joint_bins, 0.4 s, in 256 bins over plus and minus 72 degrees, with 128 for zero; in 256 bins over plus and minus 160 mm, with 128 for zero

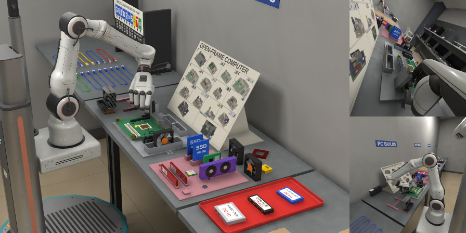R joints -3 7 118 -69 109 106, 414 -131 826, -10 -14 -99, -60 -79 17, 0, tips 23 49 155, 27 79 156, 9 63 99, -14 59 89, -31 58 80. Torso joints 326. Base. Camera -742 -2132 1888, 50 76 -42, 84 -55 0

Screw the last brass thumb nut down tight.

128 128 128 128 128 128 15 126 115 131 126 140 132 128 128 128 128 128 128 128 128 128 128 128 128 128
